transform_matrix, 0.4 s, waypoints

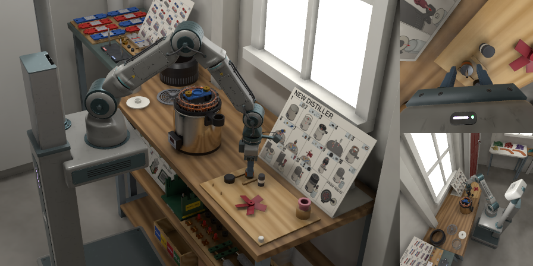R 496 -292 44, 0 -1 -100, -56 -83 1, 48. Base. Camera -460 -1819 1363, 37 75 -55, 90 -44 0
matrix: 0.832 -0.555 -0.004 0.496 -0.555 -0.832 -0.006 -0.292 0.000 0.007 -1.000 0.044; gripper: 0.048
base: 0.000 0.000 0.000

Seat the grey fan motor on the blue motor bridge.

matrix: 0.831 -0.556 -0.002 0.496 -0.556 -0.831 -0.007 -0.292 0.002 0.007 -1.000 0.034
